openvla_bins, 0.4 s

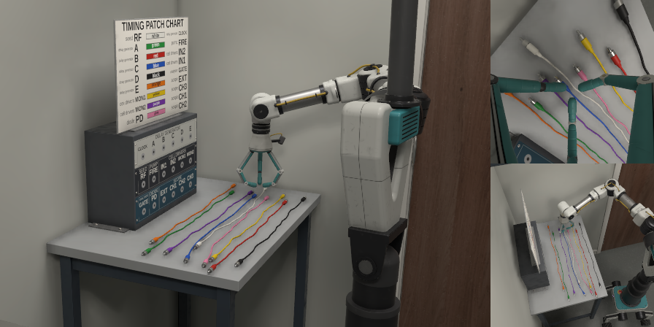R 47 95 2091, -2 96 26, -2 26 -96, 23, tips 0 -18 167, 15 9 167, -16 9 167. Base. Camera 656, 2 -97 -26

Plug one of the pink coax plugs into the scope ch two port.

133 125 128 126 210 150 33 128 128 128 128 128 128 128 128 128 128 128 128
